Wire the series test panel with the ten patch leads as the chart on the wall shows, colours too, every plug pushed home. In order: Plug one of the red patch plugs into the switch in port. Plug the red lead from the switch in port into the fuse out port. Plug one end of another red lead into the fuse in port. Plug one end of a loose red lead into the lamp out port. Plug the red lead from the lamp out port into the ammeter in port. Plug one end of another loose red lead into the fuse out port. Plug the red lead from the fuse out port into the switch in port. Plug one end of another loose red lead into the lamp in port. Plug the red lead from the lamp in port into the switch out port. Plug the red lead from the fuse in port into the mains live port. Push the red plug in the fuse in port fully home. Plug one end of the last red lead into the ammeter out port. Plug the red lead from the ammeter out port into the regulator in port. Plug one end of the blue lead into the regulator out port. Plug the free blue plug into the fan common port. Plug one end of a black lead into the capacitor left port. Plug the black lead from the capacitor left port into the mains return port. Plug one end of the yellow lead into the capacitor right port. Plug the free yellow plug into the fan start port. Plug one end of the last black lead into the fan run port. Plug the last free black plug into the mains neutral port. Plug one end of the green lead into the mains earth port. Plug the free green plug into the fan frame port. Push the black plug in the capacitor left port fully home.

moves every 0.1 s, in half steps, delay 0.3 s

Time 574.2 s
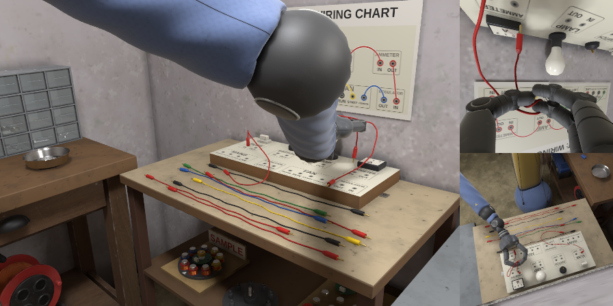C519 R581580535544513589411499545000t500486659i515502660m485503660e521516364

R490512485509500495500
R494508490507502496500
R495506494506502498500
R496500495
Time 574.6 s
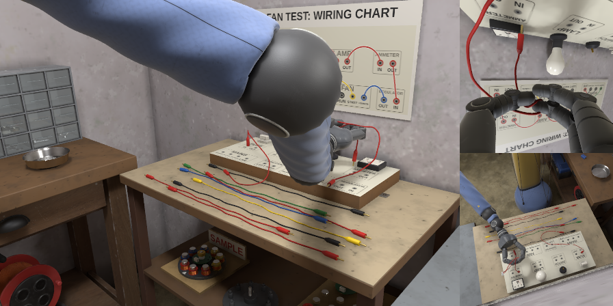C519 R579584531544502590410500544000t500486659i515502660m485503660e517522364

R496498498502500499500
hold
hold
hold
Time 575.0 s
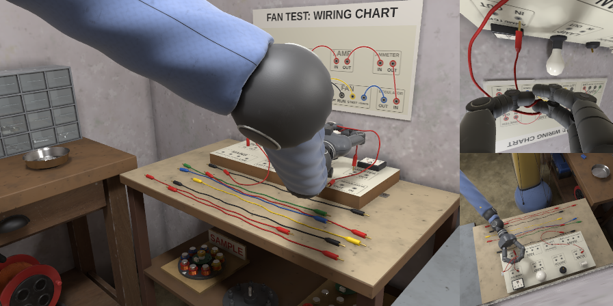C519 R579585529545498589411500545000t500486659i515502660m485503660e516525364

hold
hold
hold
hold
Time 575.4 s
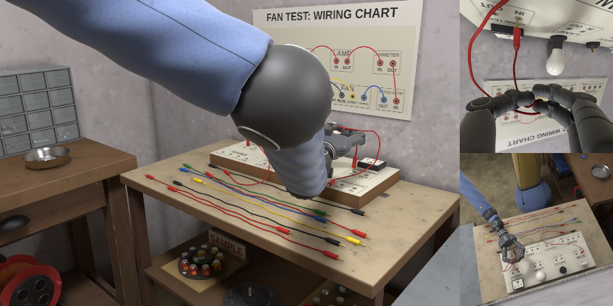C519 R579585529545498589411500545000t500486659i515502660m485503660e516525364

hold
hold
hold
hold
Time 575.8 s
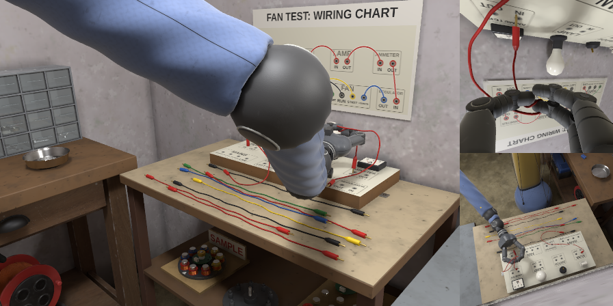C519 R579585529545498589411500545000t500486659i515502660m485503660e516525364

R497492500
R497490500
R500490503
R505490506
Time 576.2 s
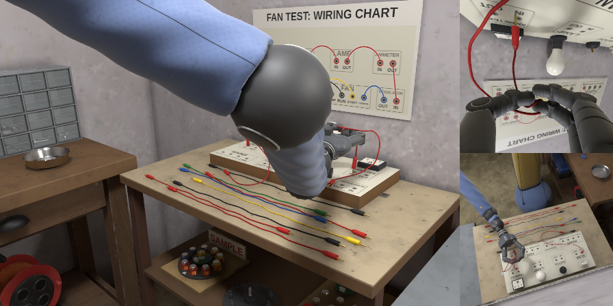C519 R579585529545498589411500545000t500486659i515502660m485503660e516525364

R508492509
R506496510
R503498510
R502498506
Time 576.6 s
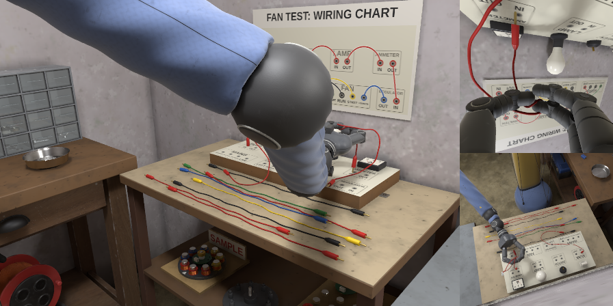C519 R580584530545498589411500545000t500486659i515502660m485503660e516524365

R500496503
hold
R497496500
hold
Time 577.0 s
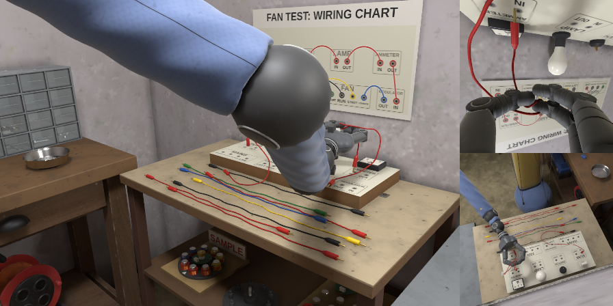C519 R581584532545498589411500545000t500486659i515502660m485503660e516525367

hold
hold
hold
hold
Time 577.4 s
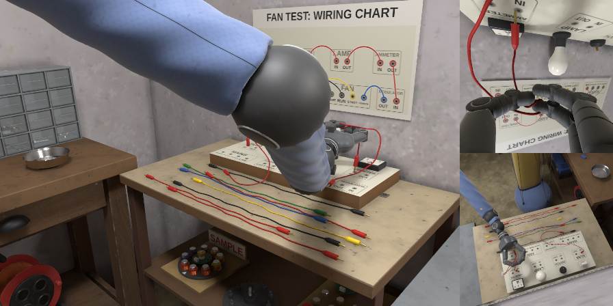C519 R581584532545498589411500545000t500486659i515502660m485503660e516525367

hold
hold
R498496501
R498498504
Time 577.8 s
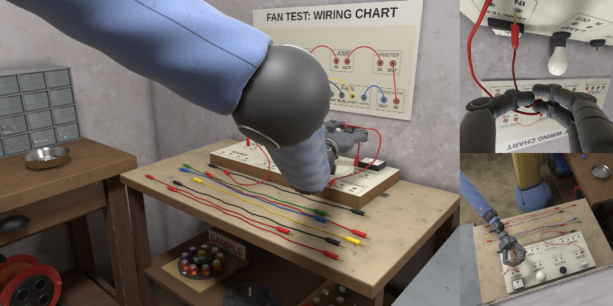C519 R581584532545498589411500545000t500486659i515502660m485503660e516525367

R498498507
R498498510
R499500508
R499500508
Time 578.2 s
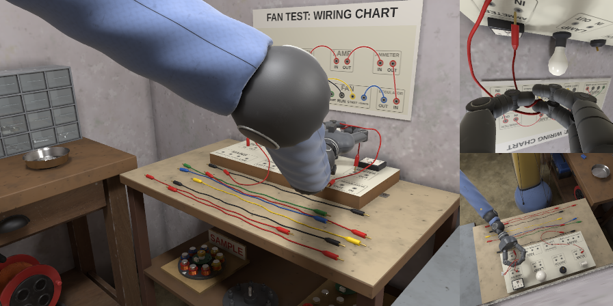C519 R581585533545498589411500545000t500486659i515502660m485503660e516526368

R498498507
hold
hold
R497496500
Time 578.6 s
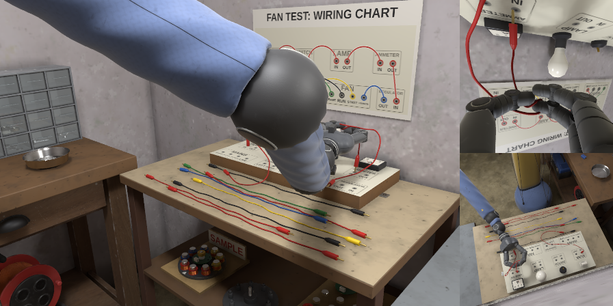C519 R582585535545498589411500545000t500486659i515502660m485503660e516527370

hold
hold
hold
hold
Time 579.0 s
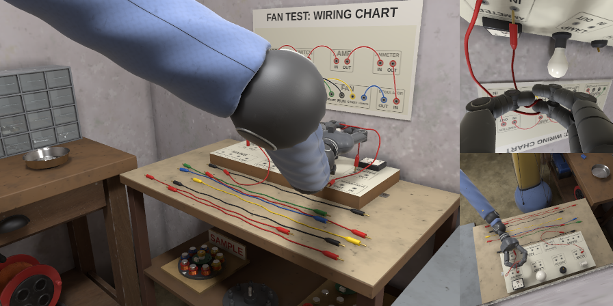C519 R582585535545498589411500545000t500486659i515502660m485503660e516527370

hold
hold
hold
R496498501
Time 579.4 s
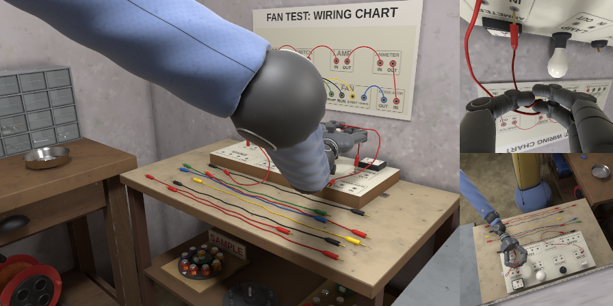C519 R582585535545498589411500545000t500486659i515502660m485503660e516527370

R494498502
hold
R496496501
hold
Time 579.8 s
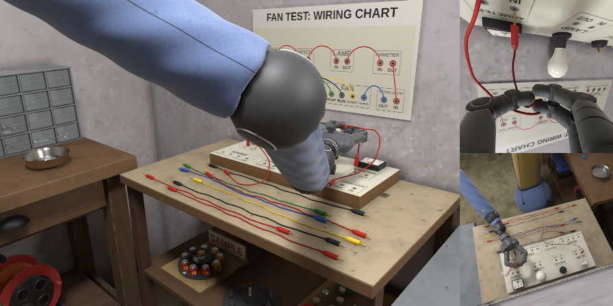C519 R582586536545498589411500545000t500486659i515502660m485503660e516527371

hold
hold
hold
R496496501
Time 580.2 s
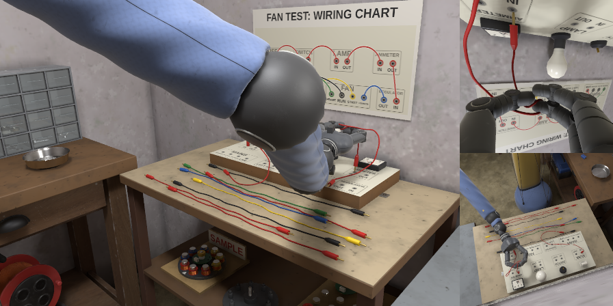C519 R582586536545498589411500545000t500486659i515502660m485503660e516527371

R493496504
R493498504
R494498502
hold
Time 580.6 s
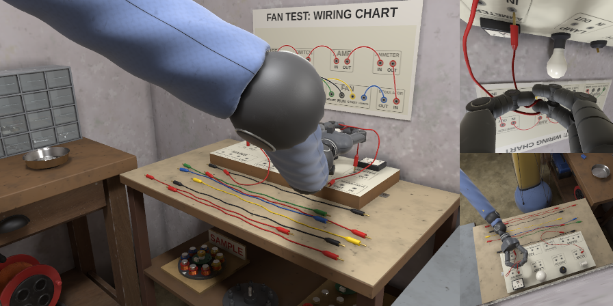C519 R581586536545498589411500545000t500486659i515502660m485503660e515527371

hold
hold
hold
hold
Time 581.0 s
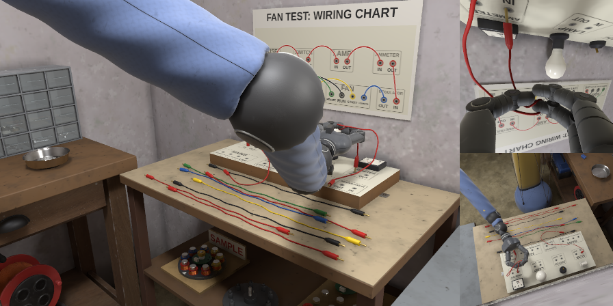C519 R581586537545498589411500545000t500486659i515502660m485503660e515527371

hold
hold
hold
hold
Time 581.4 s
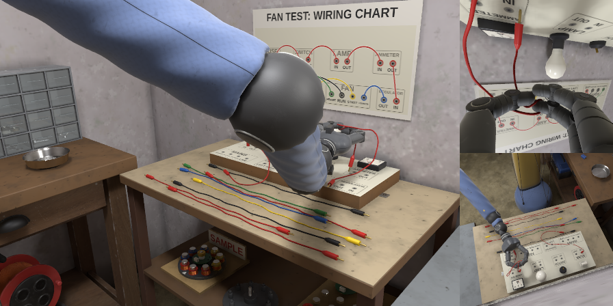C519 R581586537545498589411500545000t500486659i515502660m485503660e515527371

hold
hold
hold
hold
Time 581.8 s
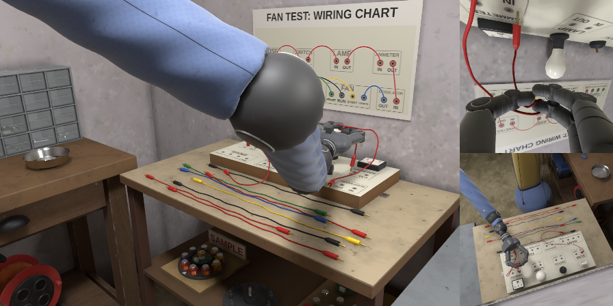C519 R581586537545498589411500545000t500486659i515502660m485503660e515527371

hold
hold
hold
hold
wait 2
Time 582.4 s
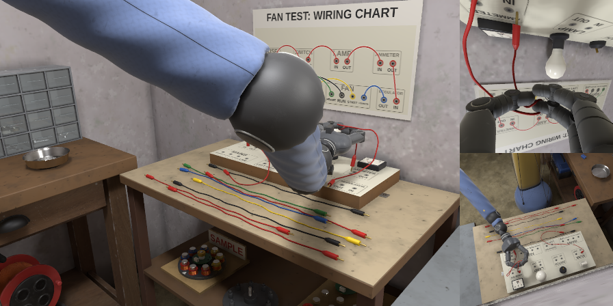C519 R581586537545498589411500545000t500486659i515502660m485503660e515527371

hold
hold
hold
hold
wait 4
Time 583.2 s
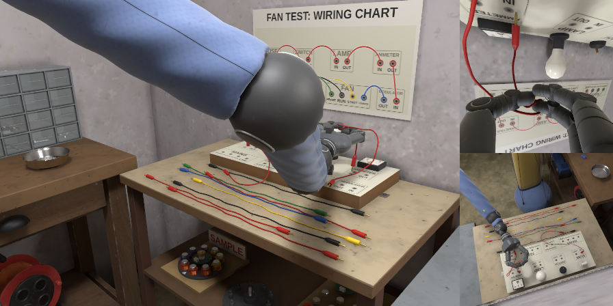C519 R581586537545498589411500545000t500486659i515502660m485503660e515527371

hold
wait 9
R497496497
R499496496
R499494496
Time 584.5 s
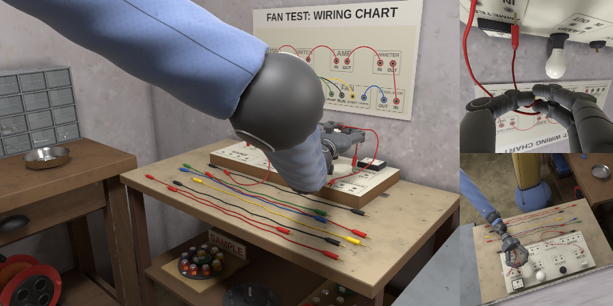C519 R581586537545498589411500545000t500486659i515502660m485503660e515527371

R499494496
R499496496
R499496496
R499496496
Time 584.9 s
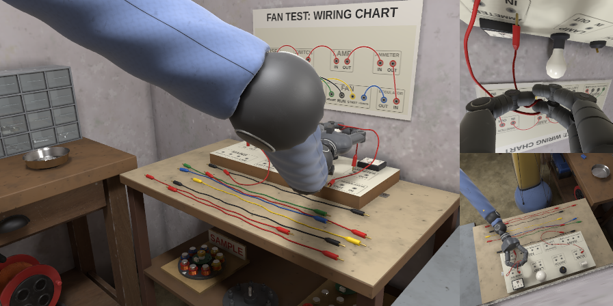C519 R581586536545498589411500545000t500486659i515502660m485503660e515527370

hold
R499496498
hold
hold
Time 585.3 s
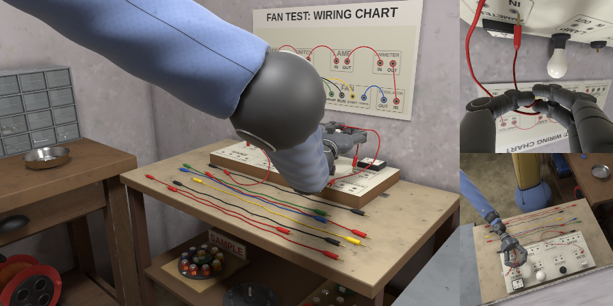C519 R582586535545498589411500545000t500486659i515502660m485503660e515527370

hold
hold
hold
hold
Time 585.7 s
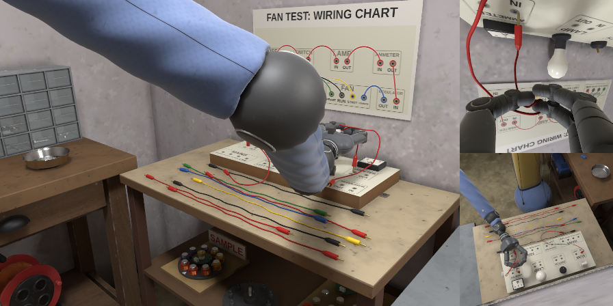C519 R582586535545498589411500545000t500486659i515502660m485503660e515527370

hold
hold
hold
hold
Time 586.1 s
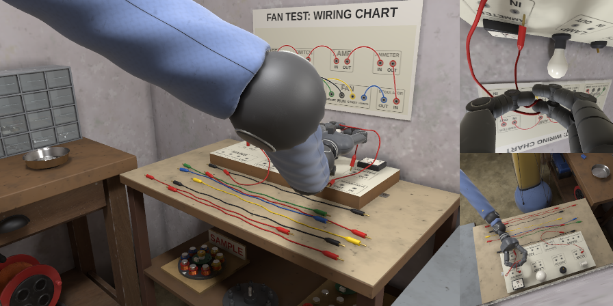C519 R582586535545498589411500545000t500486659i515502660m485503660e515527370

hold
hold
hold
hold
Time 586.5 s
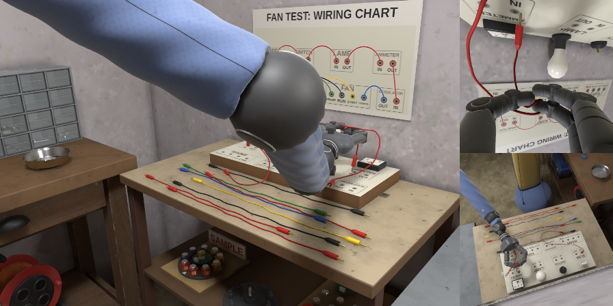C519 R582586535545498589411500545000t500486659i515502660m485503660e515527370

hold
R496498498
hold
hold
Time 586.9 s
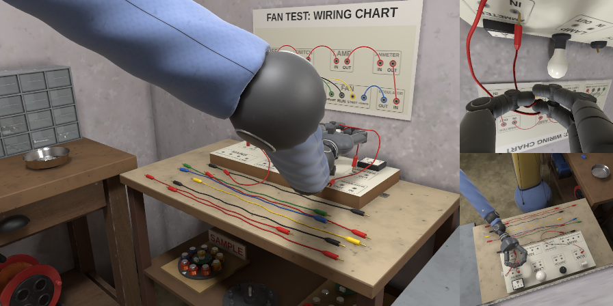C519 R582586535545498589411500545000t500486659i515502660m485503660e516527370

hold
R497498500
hold
hold
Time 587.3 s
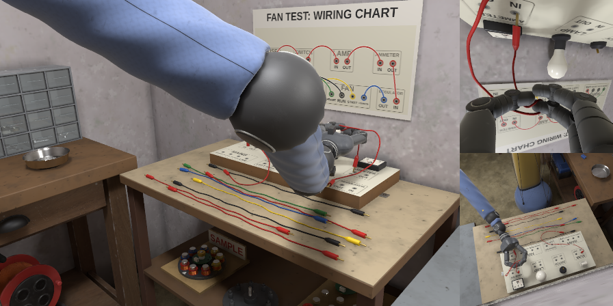C519 R582586535545498589411500545000t500486659i515502660m485503660e515527370

R497496500
hold
hold
hold
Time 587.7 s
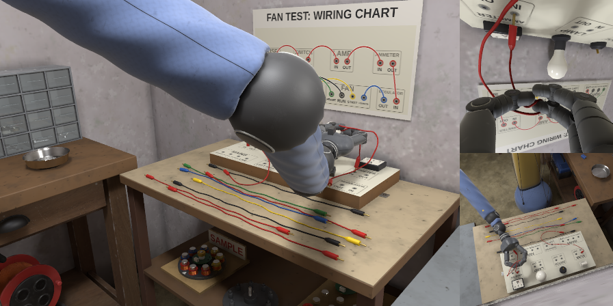C519 R582587535545498589411500545000t500486659i515502660m485503660e515527370

hold
hold
hold
hold
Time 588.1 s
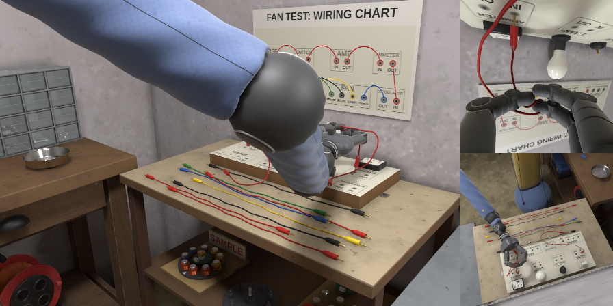C519 R582587535545498589411500545000t500486659i515502660m485503660e515527370

R496496498
R493496498e501498507
R492496496
R491496495
R488498495
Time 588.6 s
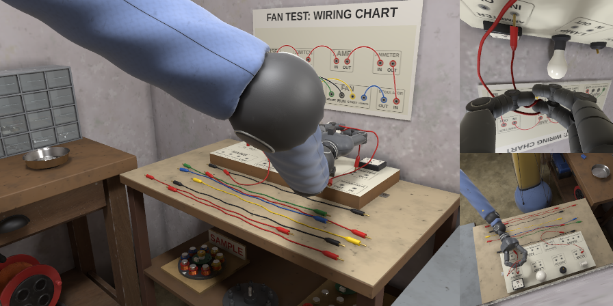C519 R581587535545498589411500545000t500486659i515502660m485503660e516527370

R488498495
R488498495
R488496495
R491494495
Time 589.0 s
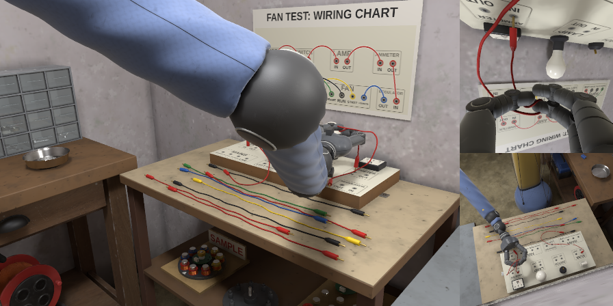C519 R580587534545498589411500545000t500486659i515502660m485503661e516526369

R492496496
hold
R496496498
hold
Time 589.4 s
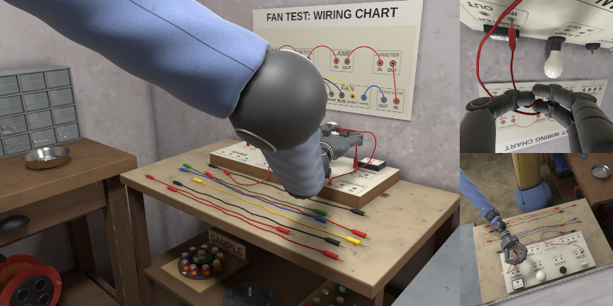C519 R578587533545498589411500545000t500486659i515502660m485503660e515526368

hold
hold
R496496498
R495496497
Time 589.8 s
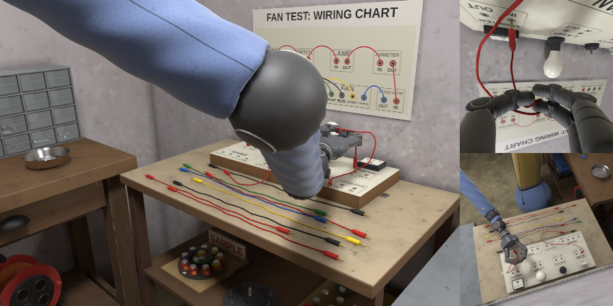C519 R578587533545498589411500545000t500486659i515502660m485503661e515526368

R493498495
R493498495
R493498495
R493500495
R493502495
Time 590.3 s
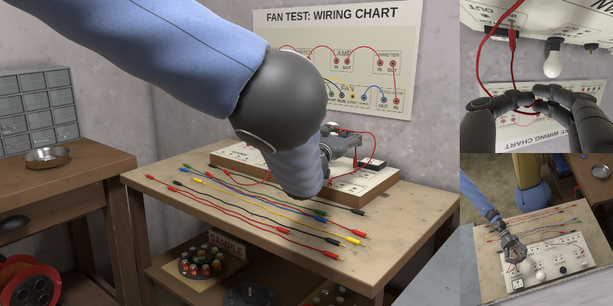C519 R577587532545498589411500545000t500486659i515502660m485503660e515526367

hold
R496500498
R496500498
R497500500
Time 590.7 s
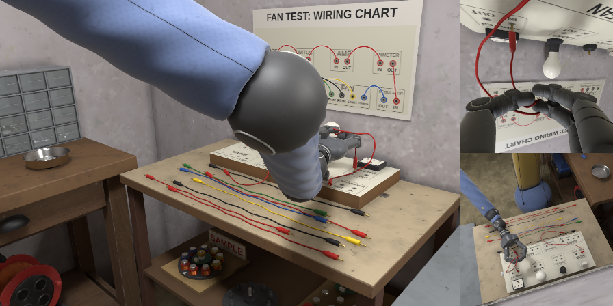C519 R576588531545498589411500545000t500486659i515502660m485503661e515527366

hold
hold
hold
R495496497
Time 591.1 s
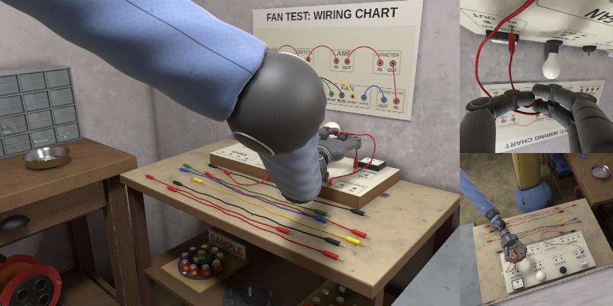C519 R576589531545498589411500545000t500486659i515502660m485503661e515527367

R493496495
R492498494
R491498495
R491496495
